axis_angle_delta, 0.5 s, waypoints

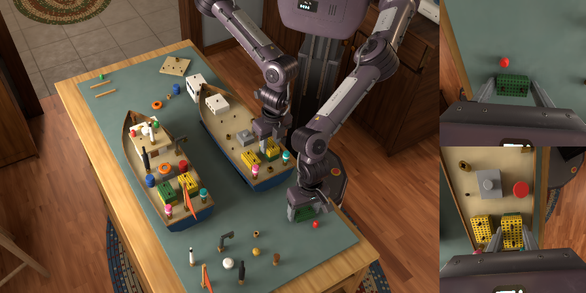R 511 -12 121, 0 0 -100, -80 61 0, 35. L 639 144 25, 0 1 -100, 67 -74 0, 72. Base. Camera 1394 213 1135, -61 -27 -75, -39 92 -1

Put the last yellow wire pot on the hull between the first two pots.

right position: 0.0 0.0 -0.2; rotation: -0.43 0.89 0.11 0.1; gripper: 4.5
left position: 0.0 -0.1 0.0; rotation: -0.12 -0.91 0.39 0.1; gripper: 4.8
base: 0.0 0.0 0.0
